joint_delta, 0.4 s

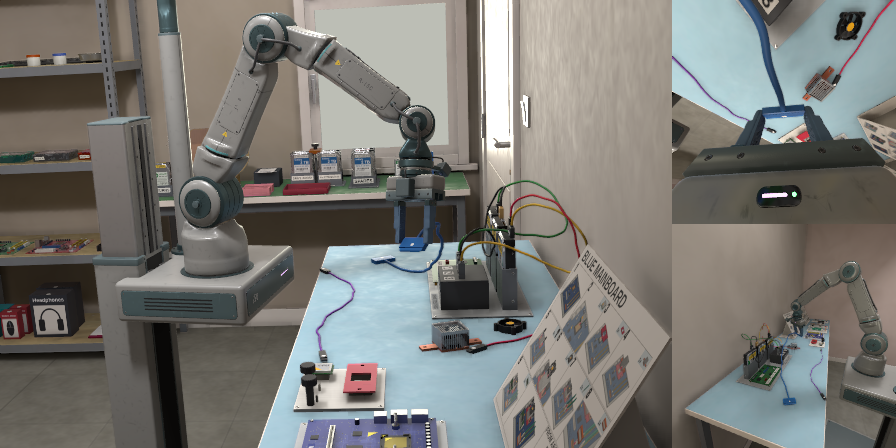R joints 8 21 3 106 -22 54 -56, 529 -106 181, -1 -28 -96, 90 -41 11, 56. Torso joints 539. Base. Camera 810 -1696 571, -26 94 -22, 97 25 -5

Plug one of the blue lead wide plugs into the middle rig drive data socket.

R469471536428658514656490 B500500500
